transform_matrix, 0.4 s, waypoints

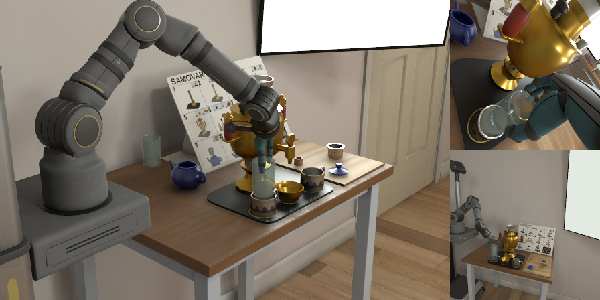R 536 -109 137, 1 -1 -100, 86 51 1, 51, tips 12 8 104, 20 71 105, 5 71 105. Base. Camera -635 -1058 730, 69 64 -35, 68 -74 -1
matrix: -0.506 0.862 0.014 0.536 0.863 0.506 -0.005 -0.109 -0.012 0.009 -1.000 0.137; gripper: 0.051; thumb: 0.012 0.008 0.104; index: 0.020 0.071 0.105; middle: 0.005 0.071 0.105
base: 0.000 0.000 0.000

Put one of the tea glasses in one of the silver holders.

matrix: -0.506 0.863 0.014 0.536 0.863 0.506 -0.005 -0.109 -0.012 0.010 -1.000 0.104; gripper: 0.036; thumb: 0.013 0.018 0.104; index: 0.019 0.067 0.105; middle: 0.005 0.065 0.104
